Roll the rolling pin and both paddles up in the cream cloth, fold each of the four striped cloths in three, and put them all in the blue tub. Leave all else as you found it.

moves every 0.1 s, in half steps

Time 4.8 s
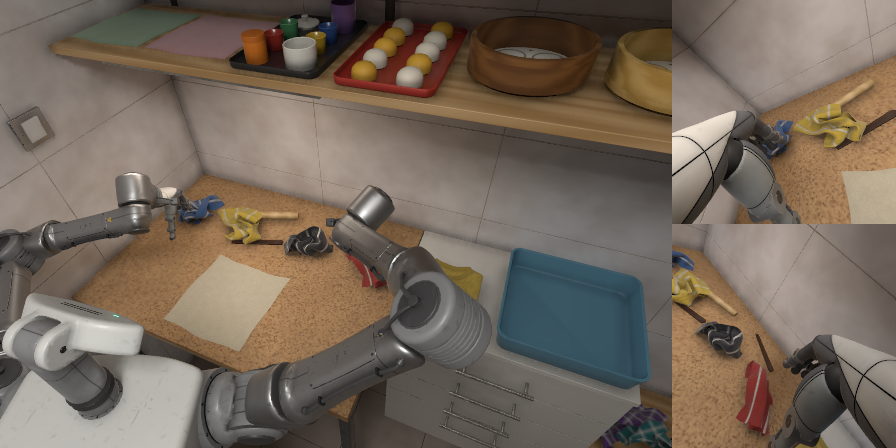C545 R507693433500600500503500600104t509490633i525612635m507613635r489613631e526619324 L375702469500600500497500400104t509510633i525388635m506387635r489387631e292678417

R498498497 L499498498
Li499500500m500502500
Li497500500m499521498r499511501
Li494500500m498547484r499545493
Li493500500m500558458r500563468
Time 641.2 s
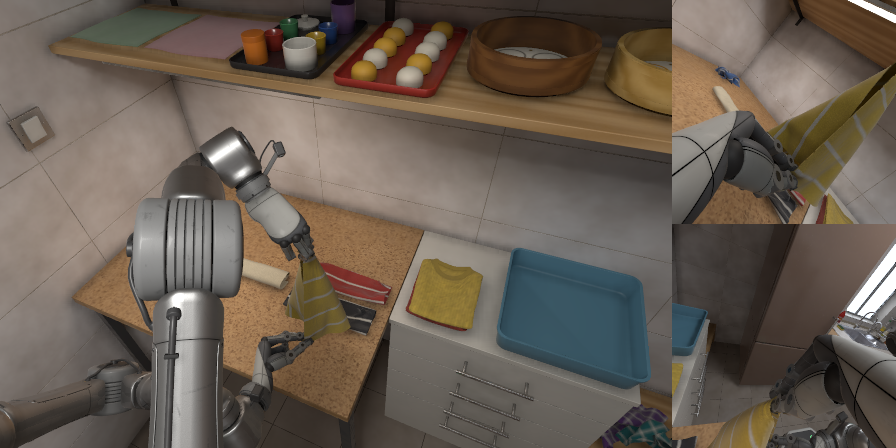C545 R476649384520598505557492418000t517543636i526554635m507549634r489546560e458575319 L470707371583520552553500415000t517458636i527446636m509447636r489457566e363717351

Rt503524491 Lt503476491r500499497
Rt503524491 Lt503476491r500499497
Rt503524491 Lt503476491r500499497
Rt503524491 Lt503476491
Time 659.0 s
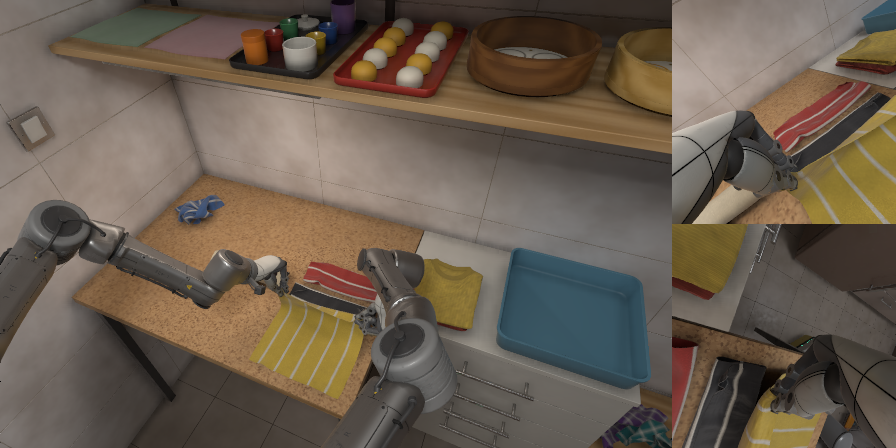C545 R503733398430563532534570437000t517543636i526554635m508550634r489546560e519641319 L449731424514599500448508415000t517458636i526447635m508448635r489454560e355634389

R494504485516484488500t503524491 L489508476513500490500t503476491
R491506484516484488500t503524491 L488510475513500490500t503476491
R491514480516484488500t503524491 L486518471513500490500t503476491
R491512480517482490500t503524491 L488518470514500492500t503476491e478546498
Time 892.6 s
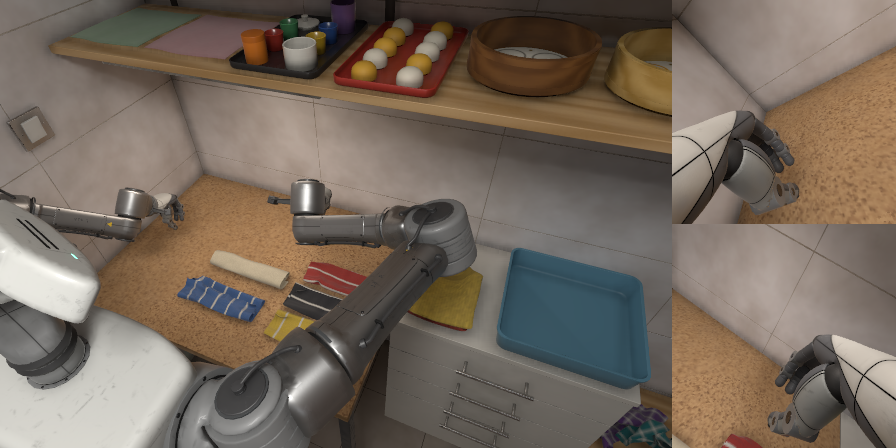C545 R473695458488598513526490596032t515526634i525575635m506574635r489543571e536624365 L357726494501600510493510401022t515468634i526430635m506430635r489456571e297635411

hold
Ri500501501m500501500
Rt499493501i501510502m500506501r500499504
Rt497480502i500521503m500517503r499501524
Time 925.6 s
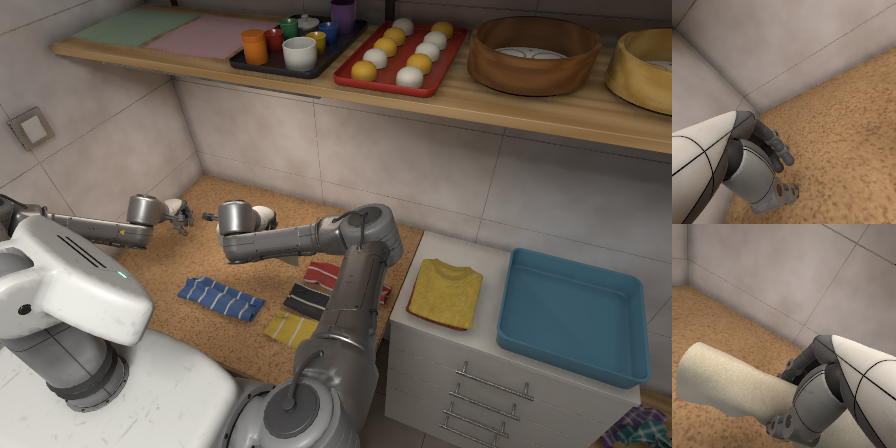C545 R434707453487599510539496592022t514520634i526560636m506556635r489560630e509640383 L368726486500600510495510401022t515468634i526430635m506430635r489456571e309635402

Rt502521496 B499490502
Rt502521496 B499489503
Rt502521496 B499489502
Rt502521496 B500489502
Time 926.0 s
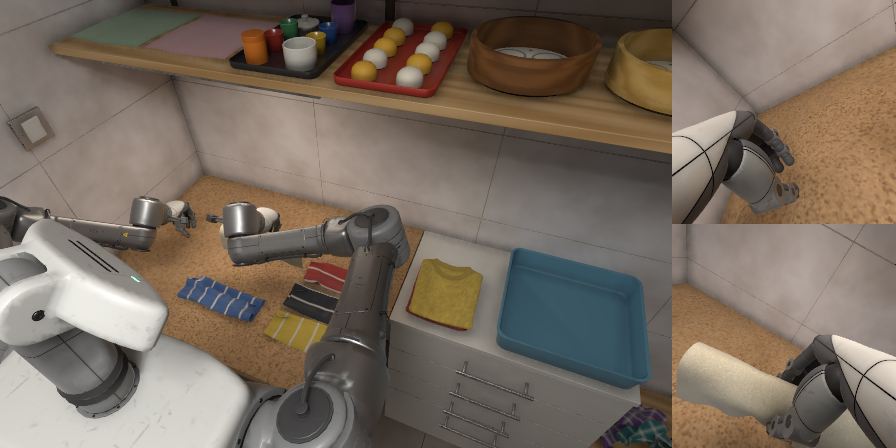C545 R437707451487599510539496592022t514520634i526560636m506556635r489560630e513640382 L370726484500600510496510401022t515468634i526430635m506430635r489456571e313635399

Rt502521496 B500489502
Rt502521496 B499489503
Rt502521496 B499488503
Rt502521496 B499488502
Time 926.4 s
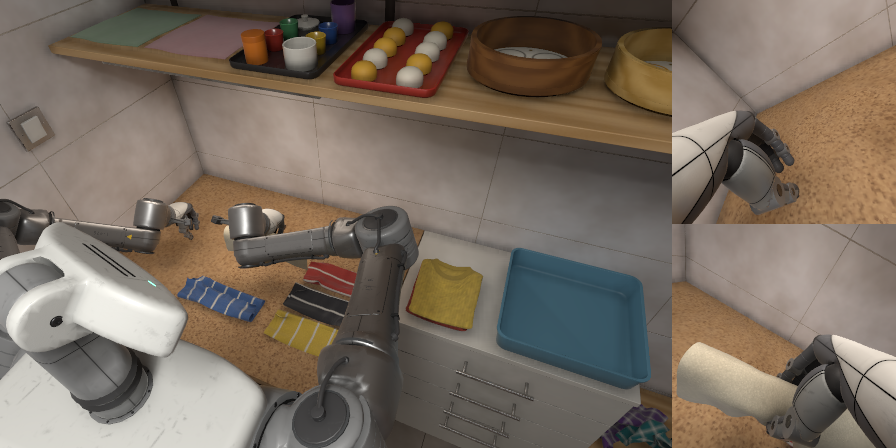C545 R440707450487599510538496592022t514520634i526560636m506556635r489560630e516640380 L373726482500600510497510401022t515468634i526430635m506430635r489456571e316635396

Rt502521496 B500488502
Rt502521496 B499489502
Rt502521496 B499489503
Rt502521496 B499489502
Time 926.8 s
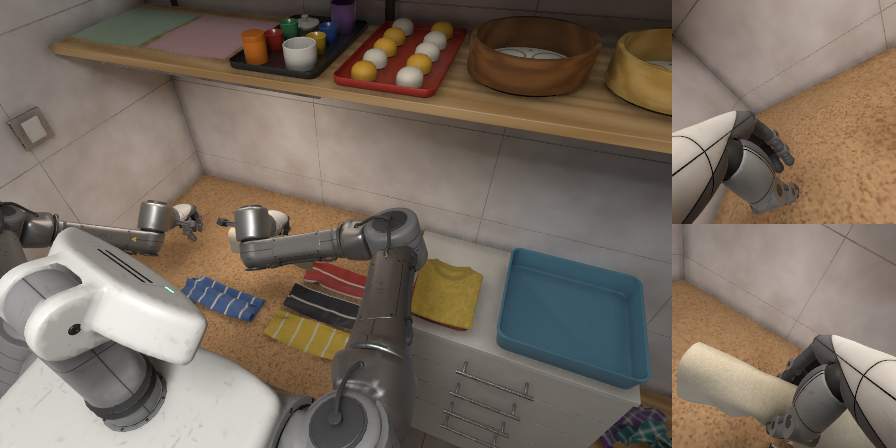C545 R444707448487599510537496593022t514520634i526560636m506556635r489560630e520640379 L377726480500600510497510401022t515468634i526430635m506430635r489456571e320635394

Rt502521496 B500489502
Rt502521496 B500489502
Rt502521496 B499489503
Rt502521496 B499489502
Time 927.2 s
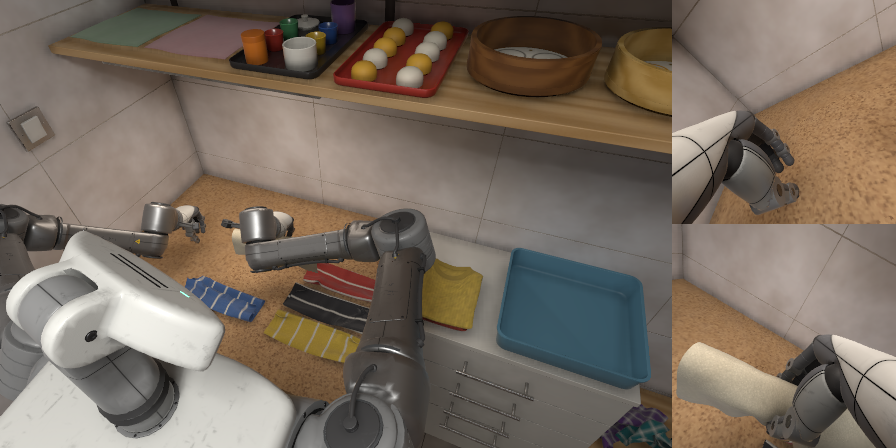C545 R447707446487599510537496593022t514520634i526560636m506556635r489560630e524640378 L379726478500600510498510400022t515468634i526430635m506430635r489456571e323635392

Rt502521496 B499489502
Rt502521496 B500490502
Rt502521496 B500490502
Rt502521496 B500491502
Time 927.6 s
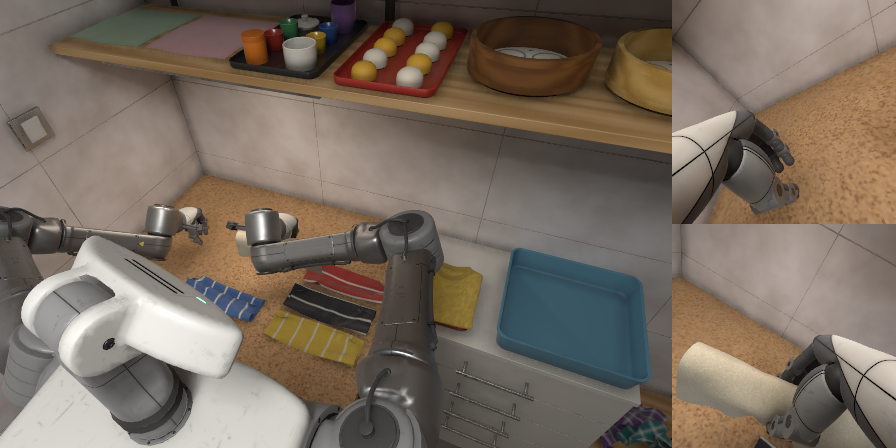C545 R450707445487599510536496593022t514520634i526560636m506556635r489560630e527640377 L382726476500600510499510400022t515468634i526430635m506430635r489456571e327635389

Rt502521496 B499491502
Rt502521496 B499492502
Rt502521496 B499492501
Rt502521496 B500492501
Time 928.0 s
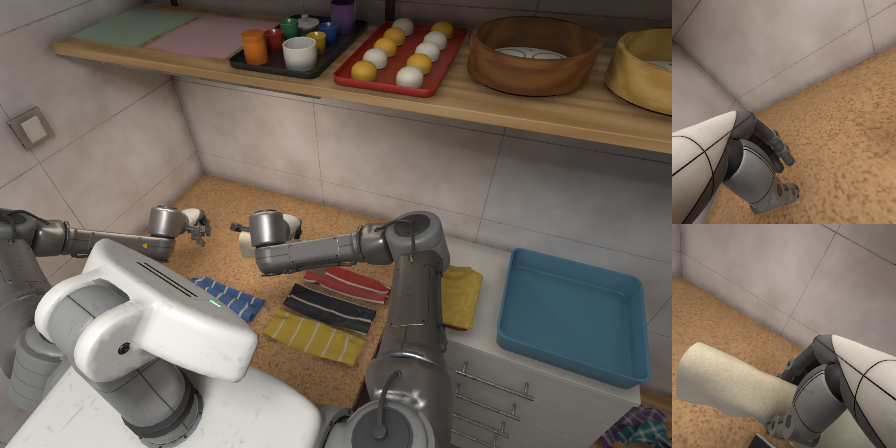C545 R452707443486599510536496593022t514520634i526560636m506556635r489560630e530640376 L384726474500600510499510400022t515468634i526430635m506430635r489456571e329635387

Rt502521496 B500493502
Rt502521496 B500494502
Rt502521496 B499494501
Rt502521496 B500494501
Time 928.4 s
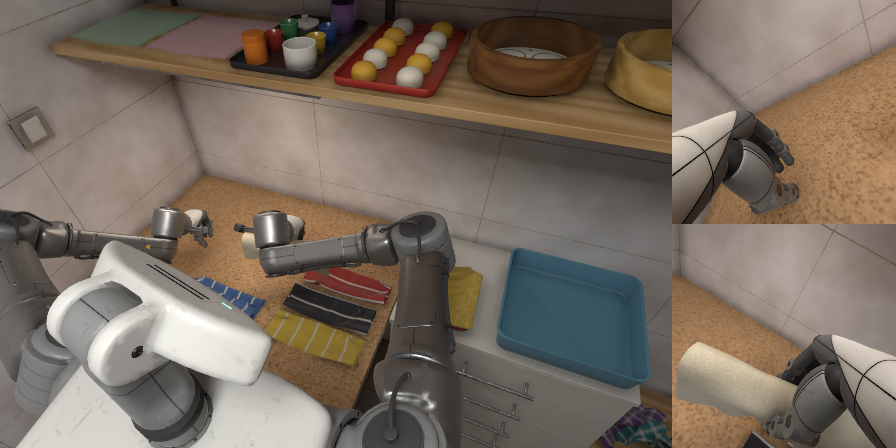C545 R454707443486599510535496593022t514520634i526560636m506556635r489560630e532640375 L386726473500600510499510400022t515468634i526430635m506430635r489456571e332635386

Rt502521496 B500495501
Rt502521496 B500496501
Rt502521496 B499497500
Rt502521496 B500498501
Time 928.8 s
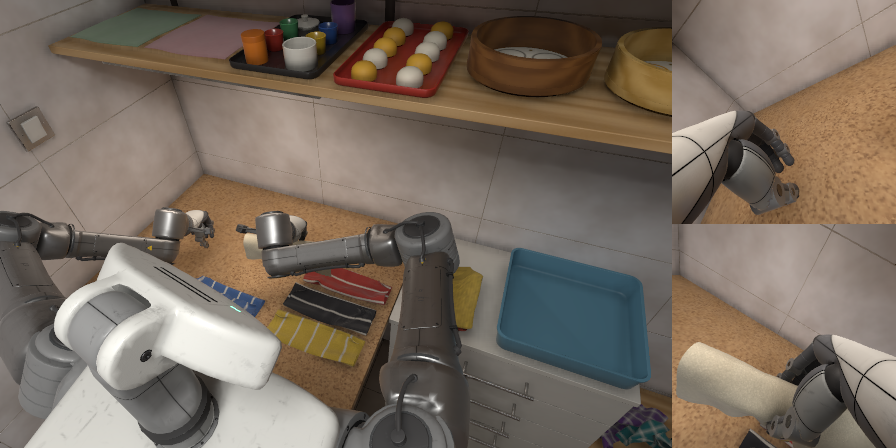C545 R456707442486599510535496594022t514520634i526560636m506556635r489560630e534640375 L388726472500600510500510400022t515468634i526430635m506430635r489456571e333635385

Rt502521496 B500498500
Rt502521496
Rt502521496
Rt502521496 B500496501
